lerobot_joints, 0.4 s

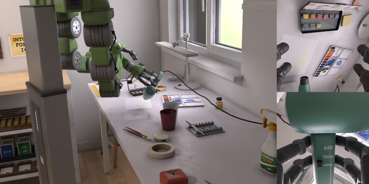R joints -55 13 22 78 69 136 75, 504 41 153, 63 -54 -56, 27 82 -50, 29, tips 19 -22 146, 18 23 146, -18 23 146, -18 -22 146. L joints 37 -4 62 70 149 151 -89, 517 381 208, 43 -27 -86, 89 -3 45, 109, tips 19 63 147, 18 -62 147, -18 -63 146, -18 63 147. Torso joints 652. Base. Camera -527 -1574 649, 48 84 -27, 86 -51 -5
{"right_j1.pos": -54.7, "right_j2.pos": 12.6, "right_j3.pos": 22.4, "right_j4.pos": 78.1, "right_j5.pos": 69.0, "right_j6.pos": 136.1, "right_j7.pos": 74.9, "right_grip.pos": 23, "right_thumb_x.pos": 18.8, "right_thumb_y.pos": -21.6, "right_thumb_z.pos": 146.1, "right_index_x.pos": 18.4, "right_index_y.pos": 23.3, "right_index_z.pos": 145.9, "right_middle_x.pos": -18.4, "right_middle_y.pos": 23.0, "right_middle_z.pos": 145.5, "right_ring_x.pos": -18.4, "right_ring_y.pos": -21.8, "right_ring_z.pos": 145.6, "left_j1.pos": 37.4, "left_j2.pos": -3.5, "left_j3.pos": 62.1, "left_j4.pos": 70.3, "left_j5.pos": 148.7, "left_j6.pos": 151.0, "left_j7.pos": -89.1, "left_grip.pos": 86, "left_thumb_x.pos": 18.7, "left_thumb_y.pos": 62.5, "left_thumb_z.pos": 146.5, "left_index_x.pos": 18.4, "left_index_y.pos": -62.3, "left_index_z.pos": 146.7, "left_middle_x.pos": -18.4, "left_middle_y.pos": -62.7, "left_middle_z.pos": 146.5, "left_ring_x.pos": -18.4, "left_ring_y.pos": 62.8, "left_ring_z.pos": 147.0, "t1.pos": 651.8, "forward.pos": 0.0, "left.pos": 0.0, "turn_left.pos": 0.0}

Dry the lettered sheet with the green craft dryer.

{"right_j1.pos": -54.5, "right_j2.pos": 9.0, "right_j3.pos": 24.0, "right_j4.pos": 81.5, "right_j5.pos": 68.0, "right_j6.pos": 137.0, "right_j7.pos": 72.8, "right_grip.pos": 11, "right_thumb_x.pos": 18.9, "right_thumb_y.pos": 10.4, "right_thumb_z.pos": 130.1, "right_index_x.pos": 17.4, "right_index_y.pos": -23.7, "right_index_z.pos": 117.0, "right_middle_x.pos": -19.4, "right_middle_y.pos": -23.9, "right_middle_z.pos": 115.5, "right_ring_x.pos": -19.4, "right_ring_y.pos": 23.3, "right_ring_z.pos": 117.5, "left_j1.pos": 37.4, "left_j2.pos": -3.5, "left_j3.pos": 62.1, "left_j4.pos": 70.4, "left_j5.pos": 148.7, "left_j6.pos": 151.0, "left_j7.pos": -89.1, "left_grip.pos": 86, "left_thumb_x.pos": 18.6, "left_thumb_y.pos": 62.7, "left_thumb_z.pos": 146.5, "left_index_x.pos": 18.4, "left_index_y.pos": -62.7, "left_index_z.pos": 146.7, "left_middle_x.pos": -18.4, "left_middle_y.pos": -62.6, "left_middle_z.pos": 146.2, "left_ring_x.pos": -18.4, "left_ring_y.pos": 63.1, "left_ring_z.pos": 146.9, "t1.pos": 651.9, "forward.pos": -0.2, "left.pos": -0.2, "turn_left.pos": 0.0}
